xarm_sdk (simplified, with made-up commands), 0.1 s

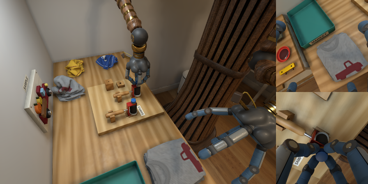R 501 -186 140, 0 0 -100, -88 48 0, 22, tips 0 -21 177, 20 -1 177, 0 21 177, -21 0 177. L 603 324 276, 62 -29 -73, -16 -96 24, 195, tips 0 110 179, 110 0 179, 0 -110 179, -110 0 179. Base. Camera 923 337 699, -46 -56 -69, -79 61 3
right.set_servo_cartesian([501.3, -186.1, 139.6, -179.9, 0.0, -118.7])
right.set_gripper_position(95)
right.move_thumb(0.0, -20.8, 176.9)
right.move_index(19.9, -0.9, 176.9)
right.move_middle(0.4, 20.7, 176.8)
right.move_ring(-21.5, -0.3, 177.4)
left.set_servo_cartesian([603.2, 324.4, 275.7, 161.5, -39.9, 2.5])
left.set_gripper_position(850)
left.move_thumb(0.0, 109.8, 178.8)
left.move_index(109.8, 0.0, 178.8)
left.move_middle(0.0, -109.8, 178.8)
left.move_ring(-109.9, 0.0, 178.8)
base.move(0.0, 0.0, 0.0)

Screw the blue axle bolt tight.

right.set_servo_cartesian([501.1, -185.2, 139.9, -180.1, 0.3, -144.2])
right.set_gripper_position(31)
right.move_thumb(0.0, -12.3, 172.2)
right.move_index(5.0, 0.3, 168.9)
right.move_middle(-0.6, 6.9, 168.9)
right.move_ring(-5.8, -0.2, 168.9)
left.set_servo_cartesian([603.3, 324.4, 275.5, 161.5, -40.0, 2.5])
base.move(0.0, 0.1, 0.0)
